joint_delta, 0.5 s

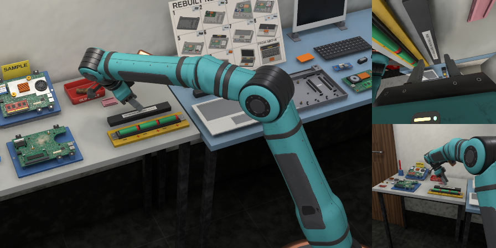R joints -3 25 82 -27 95 130, 821 -56 64, -31 -47 -83, 83 -55 0, 50. Camera -93 1209 1351, 37 -65 -66, -85 -52 4

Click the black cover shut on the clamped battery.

R504501534497466508496
